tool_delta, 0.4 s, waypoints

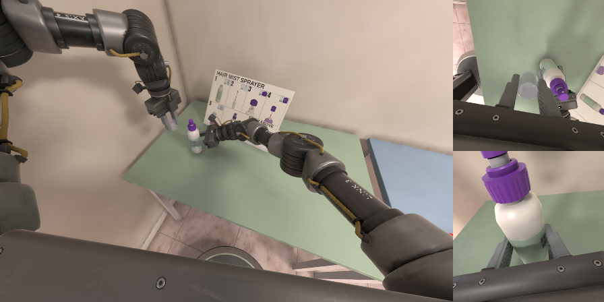R -155 528 507, -93 37 7, 7 0 100, 50. L -210 382 452, 0 100 0, 50 0 87, 31. Base. Camera 600, 0 77 64, 100 0 0

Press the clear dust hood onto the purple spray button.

R500500500500500500491 L483572477499500480470 B500500500
